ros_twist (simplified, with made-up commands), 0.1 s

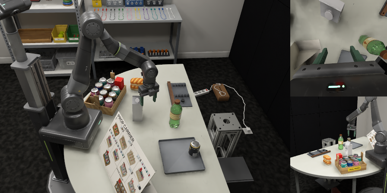R 456 149 246, -1 0 -100, 78 63 -1, 71. Base. Camera 649 -879 1184, -15 74 -65, 98 22 2

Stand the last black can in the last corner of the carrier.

twist: {linear: {x: 0.255, y: -0.109, z: 0.013}, angular: {x: 0.00, y: 0.00, z: 0.00}}
gripper: {position: 0.071}
cmd_vel: {linear: {x: 0.000, y: 0.000}, angular: {z: 0.00}}
